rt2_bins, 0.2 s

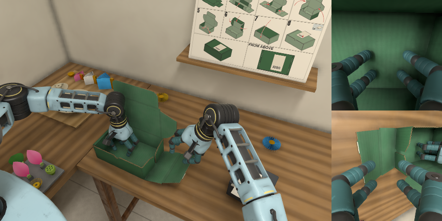R 482 -160 901, 2 47 -88, 3 88 47, 34, tips 18 -25 131, 19 25 131, -19 25 131, -19 -25 131. L 496 91 776, 0 0 -100, 1 100 0, 47, tips 19 32 130, 19 -31 129, -19 -25 129, -19 25 129. Base. Camera 24 -354 1509, 66 36 -66, 45 -89 -3

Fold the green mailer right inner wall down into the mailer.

0 127 105 116 123 128 128 176 128 128 128 128 128 128 128 128 128 128 128 128 128 128 128 128 128 128 169 128 132 129 128 122 130 128 122 130 128 135 130 128 128 128
